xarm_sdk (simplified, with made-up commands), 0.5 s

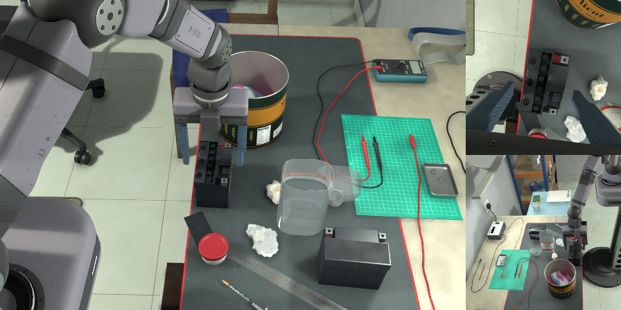R 296 417 109, 0 2 -100, 100 0 0, 95. Camera 350 -244 861, -2 66 -75, 100 3 1
arm.set_servo_cartesian([295.9, 416.8, 108.7, 179.9, -1.1, 90.2])
arm.set_gripper_position(631)

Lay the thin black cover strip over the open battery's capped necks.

arm.set_servo_cartesian([299.8, 315.7, 117.0, 179.9, -0.3, 105.5])
arm.set_gripper_position(604)
